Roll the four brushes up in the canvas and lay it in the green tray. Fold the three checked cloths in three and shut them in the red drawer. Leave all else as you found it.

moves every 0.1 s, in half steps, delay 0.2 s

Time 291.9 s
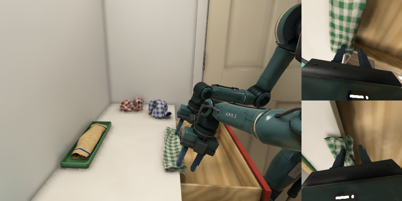C519 R531605445462592503592538493041e620568470 L526604393462592503592538493040e569536320

R496506500503500536500 L496504502503500534500
R496506500503500532500 L496504500503500534500
R498504500503500528500 L496504500501502530500
R498504500502500526500 L498504500502502526500e510512503
R498504500500500520500 L498502502502500520500
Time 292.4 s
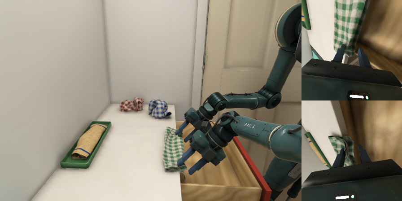C519 R530606445434575505574567494041e634570473 L526606393434575505575566495040e574542319

R498504502501500514500 L498500502501500514500
R500502500501500508500 L498500500501500508500
R500500500
hold
hold
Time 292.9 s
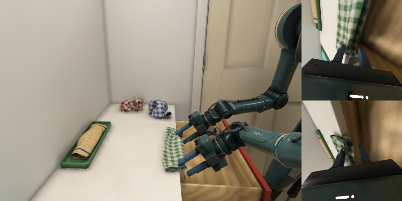C519 R529607445422562506562578495041e640571472 L525606393422562506562578496040e577545319

hold
R496502502501500512500 L498502502499500512500
R493502505502500524500 L496504504500500524500
R496504504502500526500 L495504506502500526500
R494502501502500524500 L494502503502500524500
R496502500502500516500 L496500502502500516500
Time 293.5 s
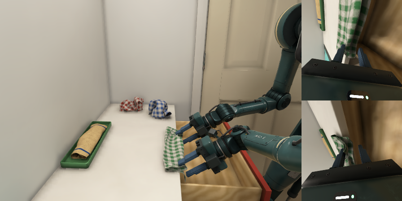C519 R528607446417555506555584496041e643571470 L524607393417555506555583496040e578547321

R500502500
L500500500
hold
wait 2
R500498500 L498498500
R498496500 L496496500
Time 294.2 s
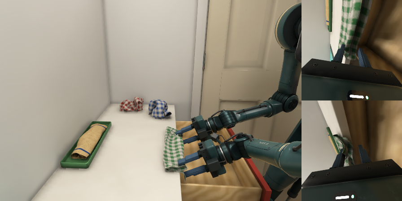C519 R528607446411544507544590497041e647571465 L524607394411545507545589497040e580549322

R498494500e495500514 L494494499
R496490500e493500513 L494492499
R496488500e495500508 L496490500
R496488500e497498506 L498488500
R496488502e497498506 L498488500
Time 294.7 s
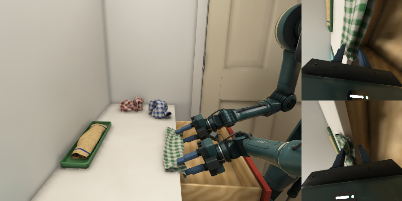C519 R527606446411544507544590497041e646571467 L522605394411545507545589497040e579549322

R498488502e498500504 L500488502
R498490500 L500490502
R498494500 L498492500
R498496502
L500498500
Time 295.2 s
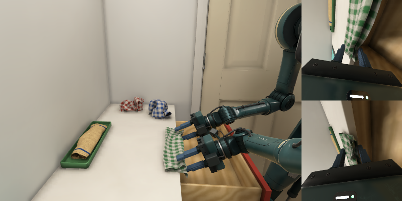C519 R526602446411544507544590497041e645571468 L522602394411545507545589497040e579547321

hold
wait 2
R500500500500500500492 L500500500500500500492
hold
R500500500500500500492
R500500500500500500492 L500500500500500500492
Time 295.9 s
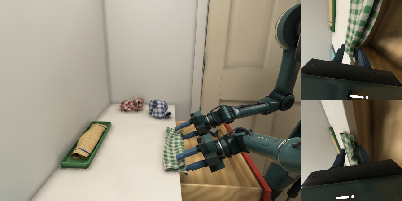C519 R526602446411544507544590497037e645571469 L522602394411545507545589497039e578547321

R500500500500500500492
R500500500500500500492 L500500500500500500492
R500500500500500500492
R500500500500500500493 L500500500500500500493
R500500500500500500495
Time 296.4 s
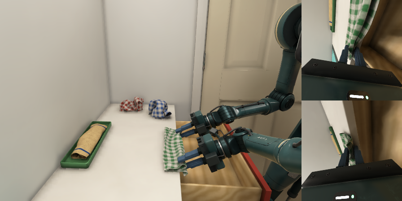C519 R526602446411544507544590497017e645571469 L522602394411545507545589497016e578547321

R500500500500500500497 L500500500500500500497
R500500500500500500497
L500500500500500500497
hold
R502502500500500500497
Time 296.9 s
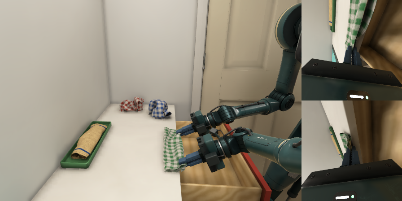C519 R526602446411544507544590497003e645571469 L522602394411545507545589497004e578547321

hold
hold
hold
R506498501 L506496501
R514492501 L514490499
R522486502 L522484498
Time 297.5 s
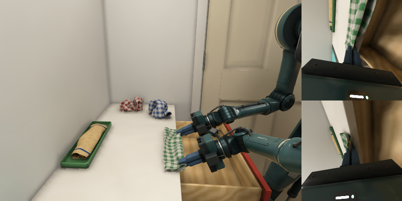C519 R526602447410544507544590497003e645571468 L522602394411545507545589497003e578547321

R526480502 L526480500
R530480503 L532482503
R534484505498500498500 L536486505e502502500
R537492510 L537492510500500498500
R539498512500500498500 L537498514
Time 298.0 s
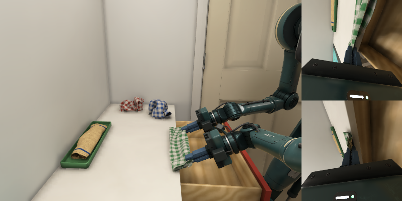C519 R533598447411544507544590497003e651570470 L528598394411545507545589497003e580547319

R539500514500500498500e535490517 L541502514498500496500
R539502514500500496500e532488521 L539504514
R533508517e526488519 L532508519500500498500
R526514523500500496500 L526512525500500496500
R519518528500500496500 L519516528
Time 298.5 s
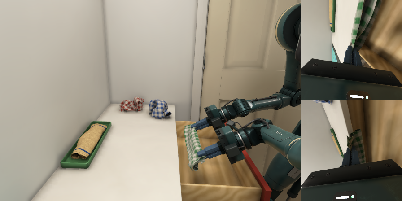C519 R543597450412547506547588497003e661568475 L539597397412547507547588496003e581550321

R513520533498502496500 L513520531500500496500
R509524535499502494500 L509524533501500494500
R509526535501500494500 L507524535501500494500
R509522533500500496500 L507522533499500494500
R507520531500500496500e499490528 L507520529
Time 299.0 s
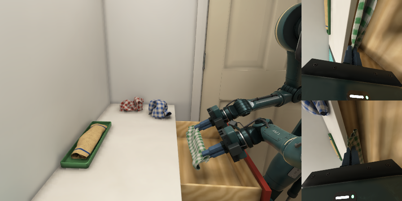C519 R548602458414550507550586496003e665565481 L544602405414550507550586497003e583554329

R504516524500500496500 L506516523500500496500
R502510516 L505512515
R501506506 L501506508
hold
hold
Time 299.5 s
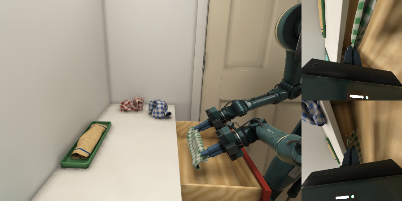C519 R550607465415553507553585496003e665563487 L546607412416554506553584497003e585557336

hold
hold
R498504504 L496504502
R493510507 L491508505e493496509
R485518509 L485514511
R479520510500500502500 L481520512
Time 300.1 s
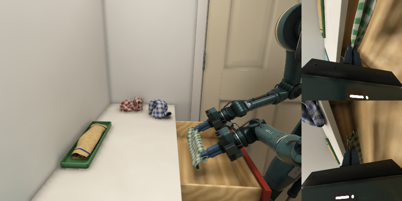C519 R549608466416553507553585496003e665563486 L545608413416554506553584497003e585557337

R477522514 L477524512502500502500
R475524514500500502500 L477526514502500504500
R475524514500500502500 L475526514
R473524513500500502500 L473524513500500502500
R469520509500500504500 L469520511500502504500
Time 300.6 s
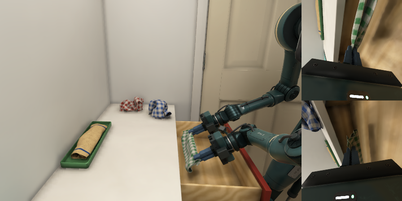C519 R543614469415551507551586496003e660565485 L539614416415552506552586497003e584557342

R467516505499500506500 L467518507499502506500
R465514505499500506500 L465516505499500506500
R464514503500500504500 L463512505500500504500
R461512504502500504500 L461510504502500504500
R461508504e462504494 L463510505
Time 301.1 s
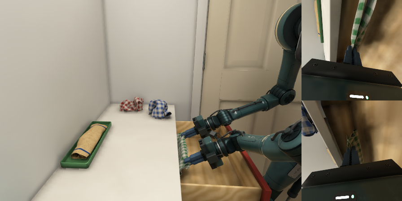C519 R534619472412548507547588496003e653568480 L530619419412548507548588496003e585557348

R464506503 L465508505
R467506505 L468506503
R476506502 L474504502
R484504500 L482502500
R492500501
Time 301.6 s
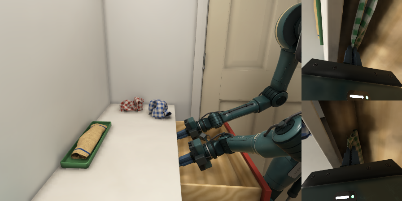C519 R524621473412546507546589497003e643569478 L520621420412546507546589497003e583556353

L498500500
hold
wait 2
R504506500500500498500 L504504500500500498500
R506510501500500496500 L506508501500500496500
R506514501499500494500 L506512499501500494500
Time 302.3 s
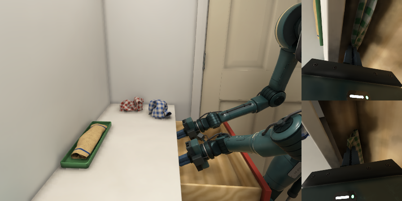C519 R523622473412546507546589497003e640569478 L518621420412547507546589497003e583555354

R504516500499500492500 L506516499499500492500
R506518499499500490500 L508520499499500490500
R510518499499500490500 L510520501499500490500e497498506
R514518499499500488500 L512520499499500488500
R516520500499500486500 L514518499497500486500
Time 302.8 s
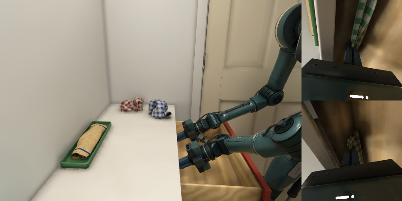C519 R524625473415552507552586496003e639569480 L520625420415552507552585497003e584556354

R516518500499500486500 L516518498497500486500
R516516498497500486500e491490529 L518518498499500486500
R518516498497500486500 L518518498499500486500
R520516498499500486500 L520516498499500486500
R518512498499500488500 L518512498499500488500
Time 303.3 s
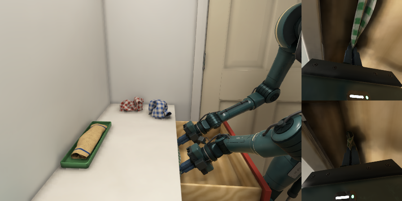C519 R528630472422562506562578495003e638567486 L524630419422562506562578496003e584556354

R516510498499500490500 L516510498499500490500
R512508501499500492500 L512508497499500492500
R508506499501498494500 L508506497499500494500
R504502498500500496500 L504504498500500496500
hold
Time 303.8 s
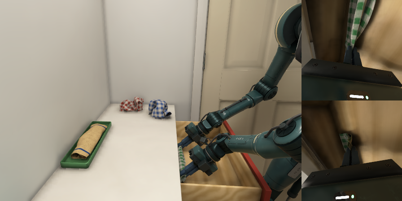C519 R533634472429570506570571494003e637565490 L529633419429570506570571495003e584556353

hold
hold
R500502502
R500502502500500498500 L498500500500500498500
R498502502 L494500501
R494500499 L490500501
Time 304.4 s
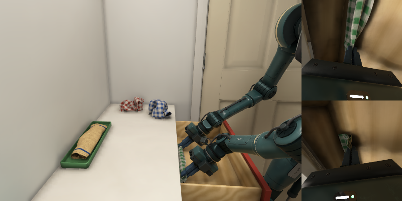C519 R534634472430571506571570494003e637565490 L530634419430572506571570495003e584556352

R492500499 L488500501
R492502501 L486500501
R492502501500500502500 L486502503500500502500
R492500499 L488502503
R494500499 L492500501
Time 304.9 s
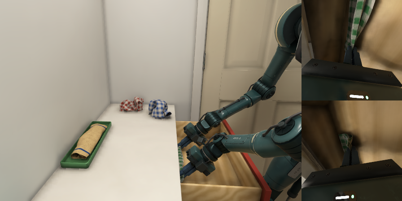C519 R532635472430572506571570495003e635565490 L526634419431572506572570495003e583556353

L494500499
R498500500
hold
hold
hold
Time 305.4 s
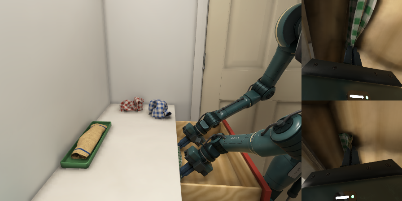C519 R531635472430571506571570494003e634565489 L525634419430571506571570495003e583556355

R500500502500500500513 L500500500500500500512
hold
hold
hold
hold
hold
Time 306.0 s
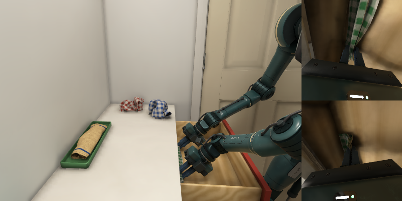C519 R531635472430571506571570494003e634565489 L525634419430571506571570495015e583556355

hold
hold
hold
hold
R508502499 L508500499
R518502500 L518498498500500498500
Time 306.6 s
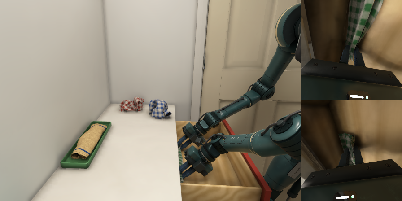C519 R531635472430571506571570494016e634565489 L525634419430571506571570495015e583556355

R526500498 L526498498
R530498497e525496510 L530500497
R535498495 L533500495
R535496493 L534496497500500502500
R529486495 L530486497
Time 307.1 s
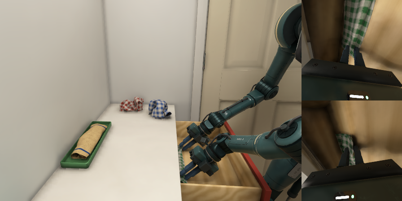C519 R537635472430571506571570495016e639565490 L531634419431572506572570495015e584557352

R524476496 L524476496e494498481
R520470498 L520470498
R516468500 L516468498
R510464499500500496500 L510464497498500496500
R506464501499500494500 L504464496499498494500
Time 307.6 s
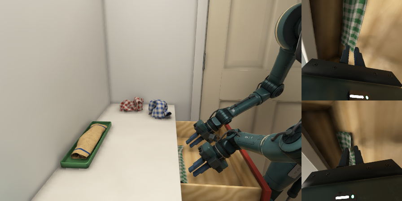C519 R544629470430571506571570494016e647564493 L538628418430571506571570495015e585557347

R502464500499500494500e491484527 L503464494499500494500
R502464500501500492500 L503462494501500492500
R502462500501500492500 L501462494501500492500
R502464500499500492500 L501464494499500492500
R500466500499500494500 L501466494499500494500
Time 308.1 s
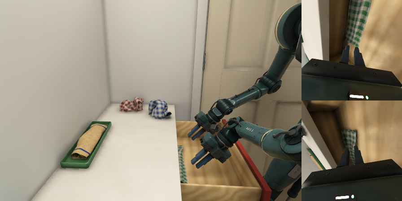C519 R546619470434575505575566494016e647560499 L540618416435575506575566495015e582555342

R500468500499500494500 L500470496499500494500
R502476500 L500478496
R500484502500500498500 L500484498500498498500
R500492500500500498500 L500492500
hold
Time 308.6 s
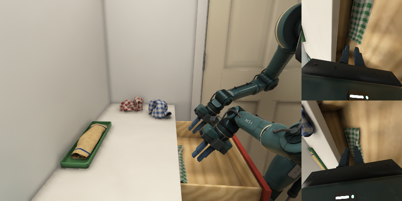C519 R546611470438579504578562494016e645557503 L540610415439579505579561494015e579552338

L500500500
hold
R500498500500500500520 L500498500500500500516
R499494494500500498500 L497490492
R495486485501502494500 L494478481502498500500e490488477
R489476473499502492500 L491464469504498502500e488484463
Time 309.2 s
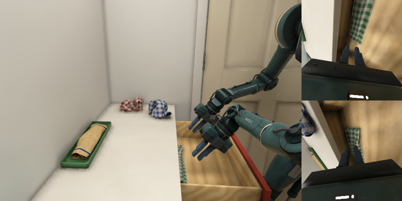C519 R546610470439579504579561494017e645557504 L540609415439579505579561495021e579552338

R485466464499502490500 L486456460506498505500e490482453
R484462462499502488500 L482450456505496507500
R481462464497504486500e446508479 L480448456507496507500
R479464472497504486500 L484452462512500505500
R478468480499502486500 L485460470518502506500
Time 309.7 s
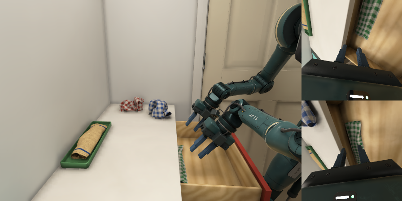C519 R543602463446584505583555492036e637560499 L537599406436577506577564499031e576548328

R479472492499500486500 L488468481524502504500
R478476504497500486500 L491474487528504503500
R477480510497500486500 L493476491532506503500
R477480510497500486500 L493476493532506503500
R477480510499500486500 L493476493532506503500
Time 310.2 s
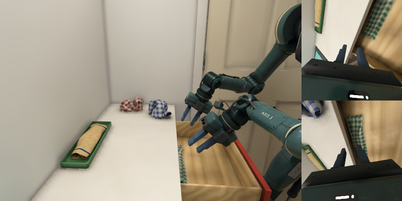C519 R537594459458591505590542490036e623560495 L533588399434572521574566510031e579543312

R477480512499500486500 L493476493532506503500
R477480512497500486500 L495478491532506503500
R477480512497500486500 L493476493532504505500
R479482512499500486500 L493476493530504505500
R481484512499500486500 L492478495530506501500
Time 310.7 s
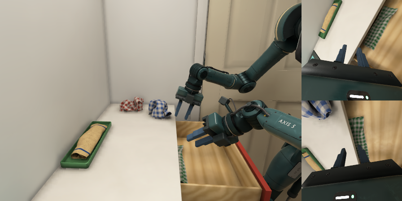C519 R531589462471596503595529490036e611557493 L531582397433559545573563526031e586539299

R482488518501500488500 L492484495529510495500
R486494523505500490500 L492490497527512489500
R490500523507502493500 L492490501525514486500
R492500525507502493500 L492490503525514486500
R491500527507500493500 L494492501525512486500
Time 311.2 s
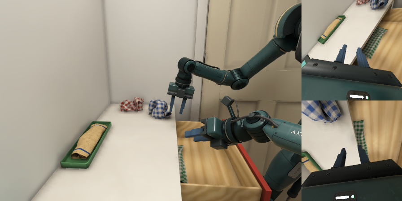C519 R526585466482598503598518490036e602552491 L530577396437546563576554536031e592536292

R491502527507500491500e483482506 L494492501525512486500
R492502525507500491500 L494490503525514486500
R491502527507502493500 L492490501525514486500
R491502527507502493500 L492490499526512484500
R492500525507500493500 L492490501526512484500
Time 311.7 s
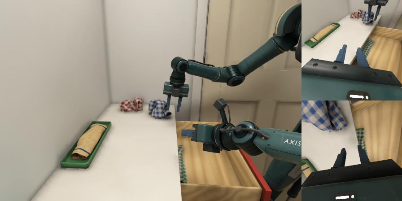C519 R523585474491599511599510490036e597548492 L527574396453534582588532537031e589530289

R492502525507500493500 L492490501525514486500
R492502525507500493500 L494490499525514486500
R492500525507500493500 L494490499525512486500
R492498523507502493500 L494492499523512488500
R494500518505502494500 L496494500517510492500
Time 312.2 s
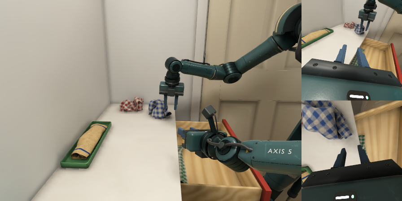C519 R521586481498599517599504490036e593544492 L525571396468518593595510530031e583525291

R495500512502500496500 L498494502511506493500
L498496500
R500500502
hold
hold
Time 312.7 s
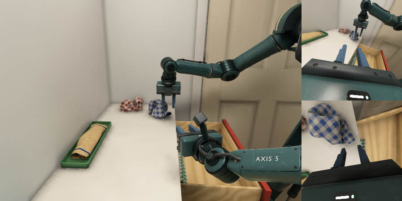C519 R519586485503598520599499489036e590542491 L524569396476507597597499524031e580526294

hold
B503500500
B505500500
B506500500
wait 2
B500500500
